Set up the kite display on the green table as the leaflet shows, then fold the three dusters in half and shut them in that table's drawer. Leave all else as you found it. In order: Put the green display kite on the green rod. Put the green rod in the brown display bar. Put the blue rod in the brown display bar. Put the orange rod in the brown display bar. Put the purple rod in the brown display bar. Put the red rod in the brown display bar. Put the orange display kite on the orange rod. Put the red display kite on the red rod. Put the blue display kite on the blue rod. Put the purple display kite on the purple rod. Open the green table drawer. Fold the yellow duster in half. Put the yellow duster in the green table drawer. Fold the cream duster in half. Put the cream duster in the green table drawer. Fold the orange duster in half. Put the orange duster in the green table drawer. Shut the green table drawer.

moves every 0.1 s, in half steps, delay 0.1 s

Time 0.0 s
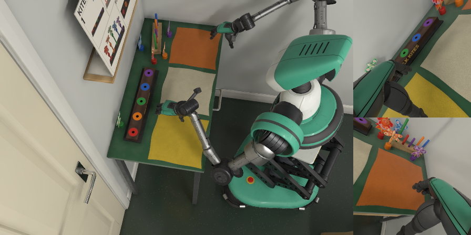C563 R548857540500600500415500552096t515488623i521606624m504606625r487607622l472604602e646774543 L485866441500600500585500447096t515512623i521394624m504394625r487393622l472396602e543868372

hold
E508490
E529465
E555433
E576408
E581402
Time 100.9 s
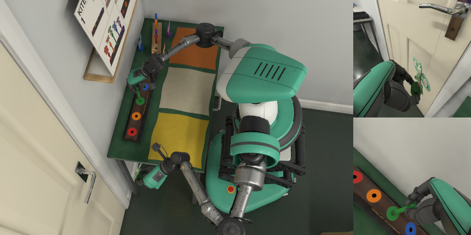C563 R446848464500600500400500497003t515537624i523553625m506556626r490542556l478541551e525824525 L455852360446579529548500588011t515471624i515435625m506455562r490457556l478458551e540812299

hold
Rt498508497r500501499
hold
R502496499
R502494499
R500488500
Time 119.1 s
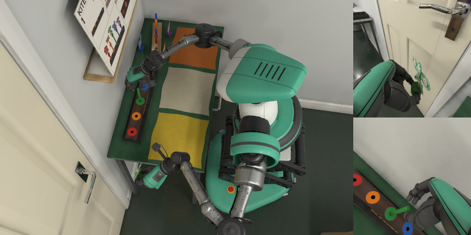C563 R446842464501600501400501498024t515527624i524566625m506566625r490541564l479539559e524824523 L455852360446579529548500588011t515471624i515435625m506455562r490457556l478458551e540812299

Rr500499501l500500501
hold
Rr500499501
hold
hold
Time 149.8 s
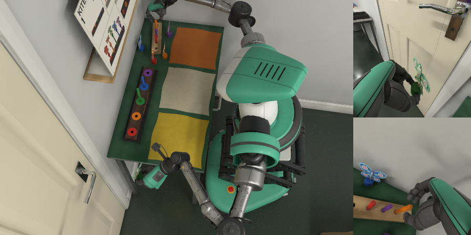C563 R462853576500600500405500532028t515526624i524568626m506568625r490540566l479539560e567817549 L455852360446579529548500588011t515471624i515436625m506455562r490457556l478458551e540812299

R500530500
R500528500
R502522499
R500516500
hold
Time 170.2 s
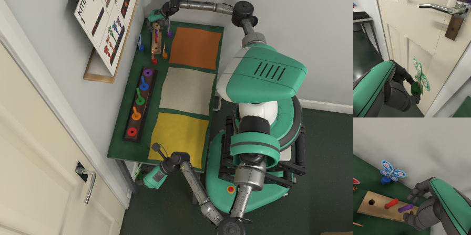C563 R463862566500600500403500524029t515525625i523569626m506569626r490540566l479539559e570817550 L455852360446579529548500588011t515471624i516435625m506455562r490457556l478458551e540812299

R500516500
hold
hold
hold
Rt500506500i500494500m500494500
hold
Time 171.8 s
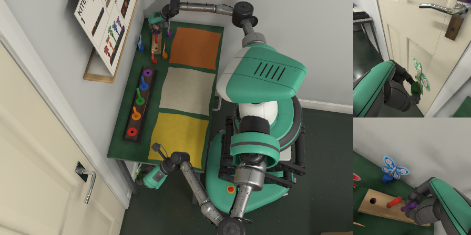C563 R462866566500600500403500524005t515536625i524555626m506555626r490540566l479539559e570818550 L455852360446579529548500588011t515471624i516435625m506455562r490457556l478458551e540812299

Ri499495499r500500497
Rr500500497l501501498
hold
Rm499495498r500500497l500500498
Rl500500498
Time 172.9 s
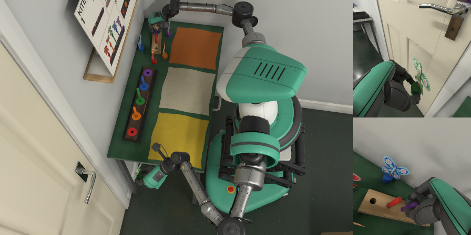C563 R462866566500600500403500524004t515536624i524555626m506555626r490541558l479541553e570818550 L455852360446579529548500588011t515471624i516435625m506455562r490457556l478458551e540812299

R502478499
R500476500
R500480500
R500486500
R500490500
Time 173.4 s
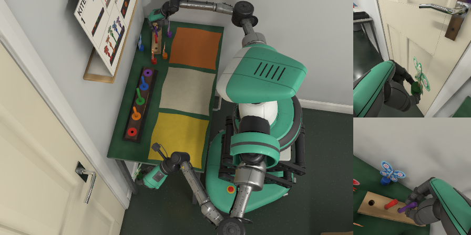C563 R463861566500600500403500524004t515536624i524555626m506555626r490541558l479541552e570817550 L455852360446579529548500588011t515471624i516435625m506455562r490457556l478458551e540812299

hold
hold
hold
hold
R502484499
R502466499
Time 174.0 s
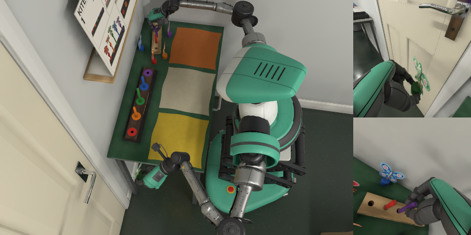C563 R463859566500600500403500524004t515537624i524555626m506555626r490541558l479541552e569817550 L455852360446579529548500588011t515471624i516435625m506455562r490457556l478458551e540812299

R500446500
R498434497
R497432488
R494438475
R490452457
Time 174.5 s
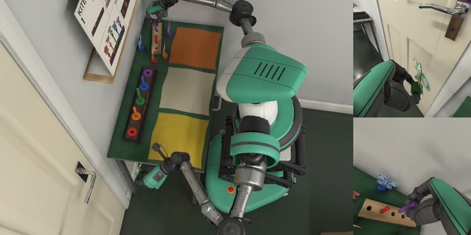C563 R462844564500600500403500524004t515537624i524555626m506555626r490541558l479541552e568815550 L455852360446579529548500588011t515471624i516435625m506455562r490457556l478458551e540812299

R485468441500498500500
R485484434
R487494428500496500500
R488498427500496500500
R488500427500496500500
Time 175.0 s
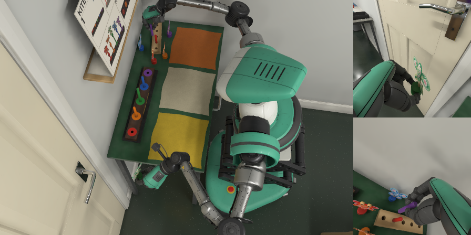C563 R459838548500600500402500522004t515537624i524555626m506555626r490541558l479541552e563816549 L455852360446579529548500588011t515471624i516435625m506455562r490457556l478458551e540812299

R487500426498496501500e482502494
R487500426498496501500e480500494
R488498427500496500500
R488500427500496500500
R487500426501496502500
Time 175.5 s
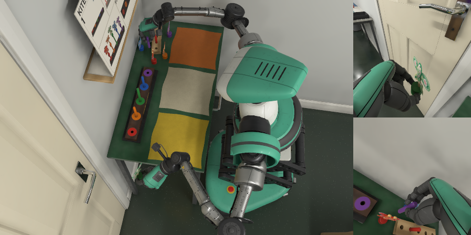C563 R455838528499600500402499518004t515537624i524555626m506555626r490541558l479541552e557817547 L455852360446579529548500588011t515471624i516435625m506455562r490457556l478458551e540812299

R488500427501496502500
R491504428498496501500
R494510433498496501500t500508498i499495498r500501499
R500530443
R505550455
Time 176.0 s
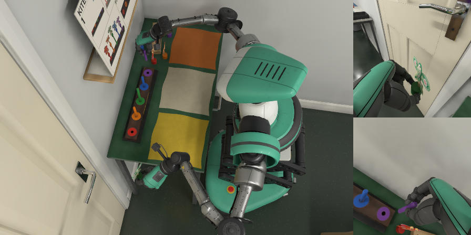C563 R453840510498600500401498515003t515536624i524554626m506555626r490542557l479541552e550820544 L455852360446579529548500588011t515471624i516435625m506455562r490457556l478458551e540812299

R506564475
R503568493
R500558500
R500542500e509504504
R500522500
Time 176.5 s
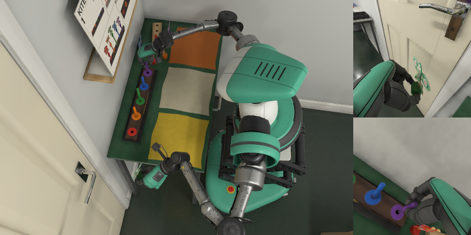C563 R453856505498600500401498515003t515536625i524554625m506555626r490542557l479541552e551825543 L455852360446579529548500588011t515471624i516435625m506455562r490457556l478458551e540812299

hold
Lt502488497
hold
hold
R501500502
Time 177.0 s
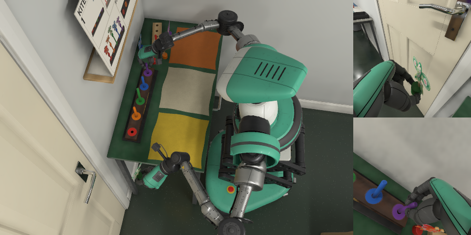C563 R453858505498600500401498515003t515536625i524554625m506555626r490542557l479541552e551825544 L455852360446579529548500588011t516471624i516435625m506455562r490457556l478458551e540812299

R499502503
R499506506
R499508506499500498500
R498506504
R498504501
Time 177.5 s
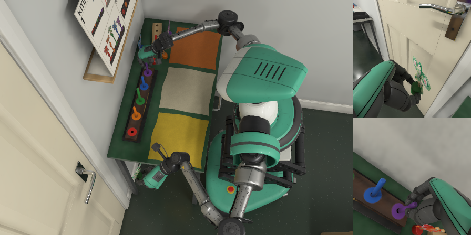C563 R453859506499600499401499515003t515536625i524554625m506555626r490542557l479541552e552825544 L455852360446579529548500588011t516471624i516435625m506455562r490457556l478458551e540812299

hold
R501500502
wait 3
R500502500
R502506499
R502508499
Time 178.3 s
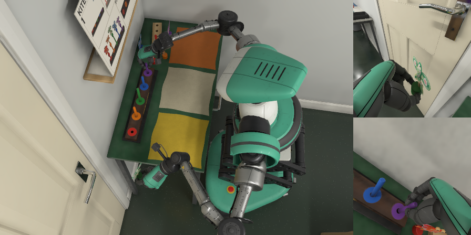C563 R453860506499600499401499515003t515536625i524554625m506555626r490542557l479541552e552825544 L455852360446579529548500588011t516471624i516435625m506455562r490457556l478458551e540812299

R500508500
R500506500
R500506500
R500508500
R500508500
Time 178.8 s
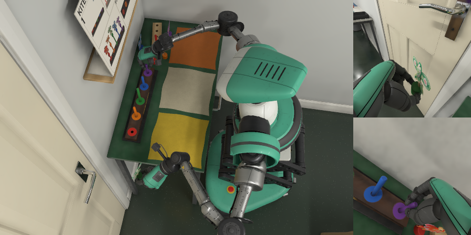C563 R453862506499600499401499515003t515536625i524554625m506555626r490542557l479541552e552826544 L455852360446579529548500588011t516471624i516435625m506455562r490457556l478458551e540812299

R502508499
R502506499
R500506500
R500508500
R500508500
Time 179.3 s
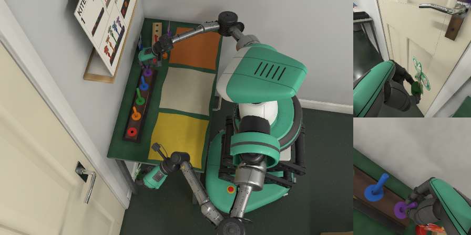C563 R453864506499600499401499515003t515536625i524554625m506555626r490542557l479541552e552826544 L455852360446579529548500588011t516471624i516435625m506455562r490457556l478458551e540812299

R500508500
R500508500
R500500500
hold
hold
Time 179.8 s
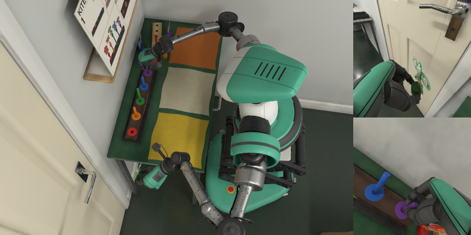C563 R453866506499600499401499515003t515536625i524554625m506555626r490542557l479541552e552827543 L455852360446579529548500588011t516471624i516435625m506455562r490457556l478458551e540812299

hold
hold
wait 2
Rt500504499i499498499m500498499
Rt500499500i500501500m500501500
hold
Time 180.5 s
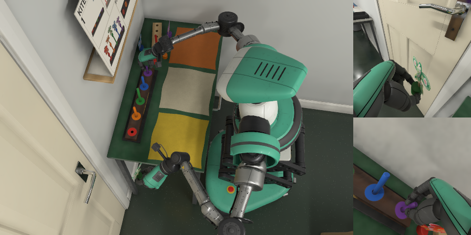C563 R453865506499600499401499515004t515536625i524554625m506555626r490542557l479541552e552827543 L455852360446579529548500588011t516471624i516435625m506455562r490457556l478458551e540812299

Rt500498500i500502500m500502500
Rt500498500i500502500m500502500
Rt500497500i500503500m500504500 Lt500488497i502513496
Rt500492500i500509500m500509500r500499502l500499502
Rt500492500i500511500m500511500r500497504l500499503
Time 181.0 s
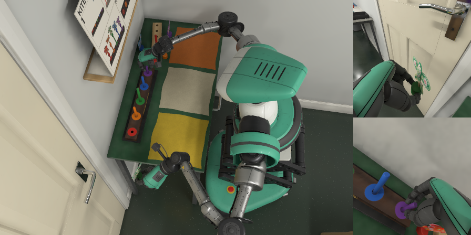C563 R453866506499600499401499515011t515532625i524558625m506559626r490542557l479541552e552827543 L455852360446579529548500588011t515471624i516435625m506455562r490457556l478458551e540812299

Rr500499506
hold
Rr500500502l500500502
Rr500500502
Rr500500502
Rl500500502
Rr500500502
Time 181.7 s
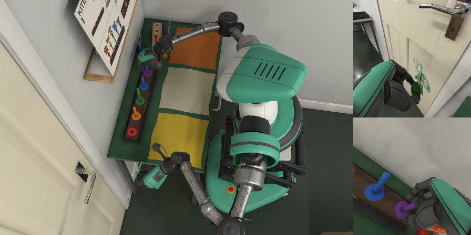C563 R453866506499600499401499515029t515525625i524568625m506569626r490540565l478540557e552827543 L455852360446579529548500588011t515471624i516435625m506455562r490457556l478458551e540812299

hold
Rl501500501
Rl501499501
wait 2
R503484501
R503468501
R500450500
R501440502 Lt502488496i501512496
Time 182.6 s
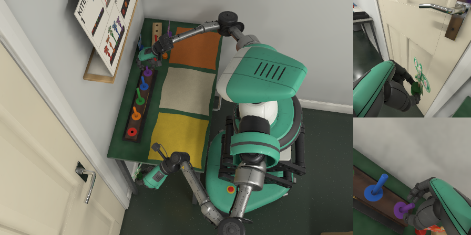C563 R453862506499600499401499515029t515525625i524568625m506569626r490540566l479539559e552826544 L455852360446579529548500588011t515471624i516435625m506455562r490457556l478458551e540812299

R505444523
R508456544
R511468556
R512474561
R513484563501502497500
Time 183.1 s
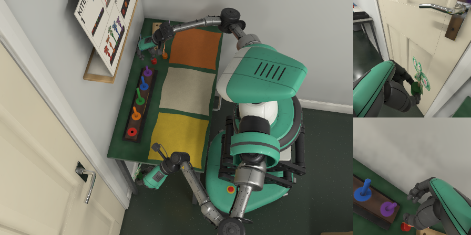C563 R454850514499600499401499515029t515525625i524568625m506569626r490540566l479539559e554822545 L455852360446579529548500588011t516471624i515436625m506455562r490457556l478458551e540812299

R512494565
R513500567500502500500
R513500567500502500500
R515498566500504500500
R515500566
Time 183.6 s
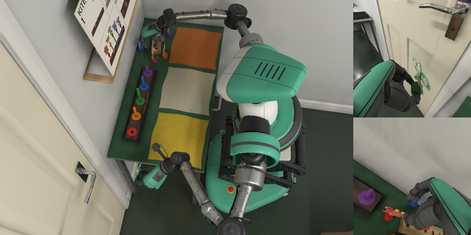C563 R458848531500600500401500516029t515525625i524568625m506569626r490540566l479539559e562819548 L455852360446579529548500588011t516471624i515436625m506455562r490457556l478458551e540812299

R514502564502502499500
R512504565502502499500
R511514564
R512526558
R509526546
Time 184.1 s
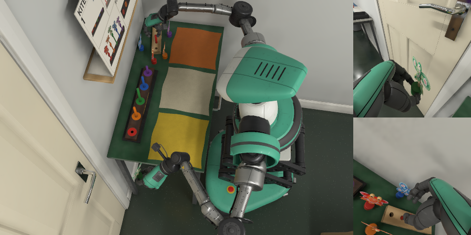C563 R461849549501600500402500518029t515525625i524568625m506569626r490540566l479539559e568816549 L455852360446579529548500588011t516471624i515436625m506455562r490457556l478458551e540812299

R507518534
R503510517
hold
hold
hold
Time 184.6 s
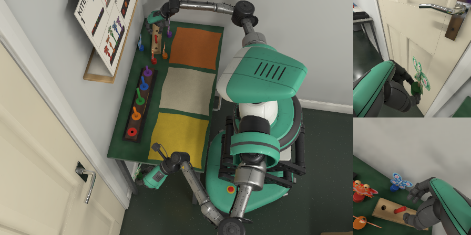C563 R463854556500600500402500518029t515525625i524568625m506569626r490540566l479539559e570816550 L455852360446579529548500588011t516471624i515436625m506455562r490457556l478458551e540812299

R500504500 Lt500488497
R500512500
R501520497
R501524497
R499526498
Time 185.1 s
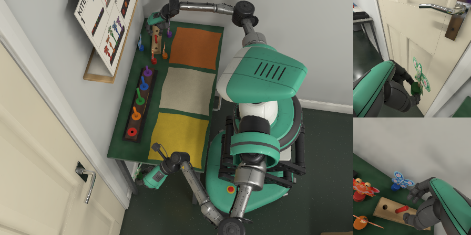C563 R463856556501600500402500518029t515525625i524568625m506569626r490540566l479539559e570816550 L455852360446579529548500588011t515471624i515436625m506455562r490457556l478458551e540812299

R500528500
R500528500
R503526501
R502522499
R500516500
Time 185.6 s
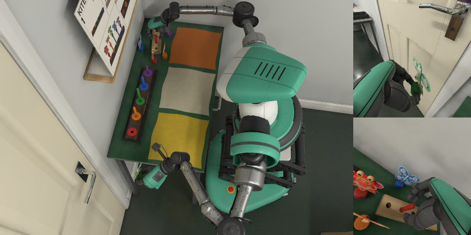C563 R463864556501600500402500518029t515525625i524568625m506569626r490540566l479539559e571818550 L455852360446579529548500588011t515471624i515436625m506455562r490457556l478458551e540812299

hold
hold
hold
Rt500507500i500495500m500494500
hold
Rt500507500i500494500m500494500
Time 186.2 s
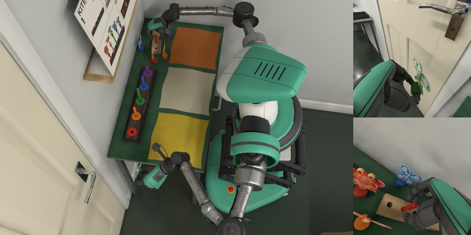C563 R463866556500600500402500518023t515528625i524566626m506566626r490540566l479539559e571818550 L455852360446579529548500588011t515471624i515436625m506455562r490457556l478458551e540812299

Rt500506500i500494500m500494500
Rt500506500i500494500m500494500
Rt500506500i500494500m500494500
Rt500506499i500494499m500493499
Rt500502499i500494499m500493499
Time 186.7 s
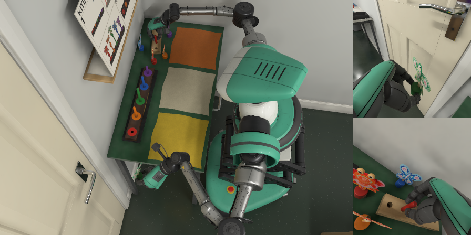C563 R462866556500600500402500518007t515536625i524558626m506558626r490540566l479539559e571818550 L455852360446579529548500588011t515471624i515436625m506455562r490457556l478458551e540812299

Rt501505498i499498499m500498498
Rt501510497i498497499m500497498r500500497l500500498
Rt501509497i499499499m500499498
Rt500507498m500498499r500500497l500500497
Rr500500497
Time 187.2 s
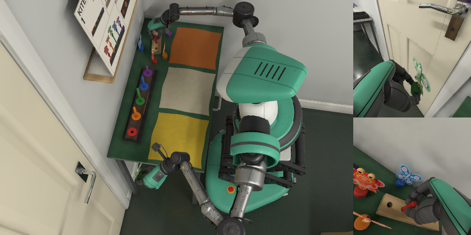C563 R462866556500600500402500518004t515538624i524557626m506556626r490540564l479539557e571818550 L455852360446579529548500588011t515471624i515436625m506455562r490457556l478458551e540812299

Ri499496499m500497499l500501498
Rr500501498l500501498
Rr499501498
Rt501507498m500496498
Rr500501498l500501499
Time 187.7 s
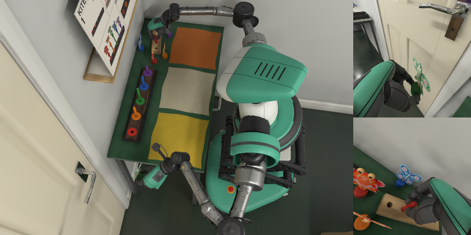C563 R462866556500600500402500518004t515538624i524556626m507556626r490541560l478540554e571818550 L455852360446579529548500588011t515471624i515436625m506455562r490457556l478458551e540812299

hold
R500498500
R500494500
R500488500l501500499
R502482499t501508498r500500499
